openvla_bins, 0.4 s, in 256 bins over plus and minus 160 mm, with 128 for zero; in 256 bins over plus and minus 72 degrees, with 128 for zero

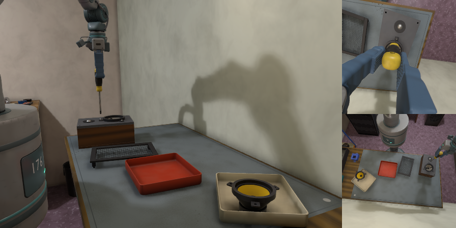R -298 -161 1132, 1 98 19, -27 -18 95, 29. Base. Camera 1140, -2 -98 -19

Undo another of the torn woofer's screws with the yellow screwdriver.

160 130 113 129 197 141 0 128 128 128
